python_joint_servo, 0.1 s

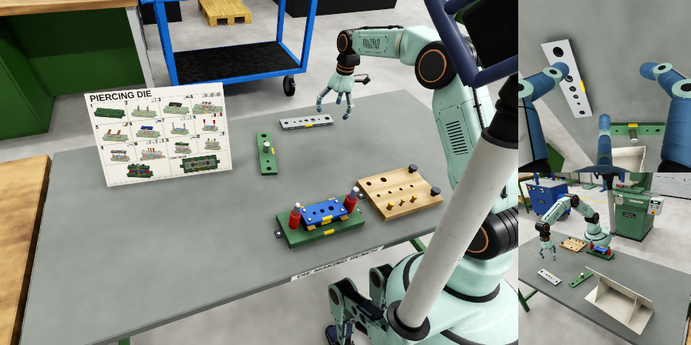R joints -1 32 68 0 69 -133, 580 14 134, 0 0 -100, -70 72 0, 95, tips 0 -56 146, 48 28 147, -48 28 147. Torso joints 175. Base. Camera -196 620 759, 64 -26 -73, -34 -94 3
arm.servo_j([-0.025, 0.550, 1.187, -0.004, 1.212, -2.319])
arm.gripper.move(0.095)
arm.move_thumb(0.000, -0.056, 0.146)
arm.move_index(0.048, 0.028, 0.147)
arm.move_middle(-0.048, 0.028, 0.147)
torso.move(0.175)
base.move(0.000, 0.000, 0.000)

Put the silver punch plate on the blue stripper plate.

arm.servo_j([-0.059, 0.654, 1.041, -0.014, 1.246, -2.518])
arm.gripper.move(0.096)
arm.move_middle(-0.049, 0.028, 0.147)
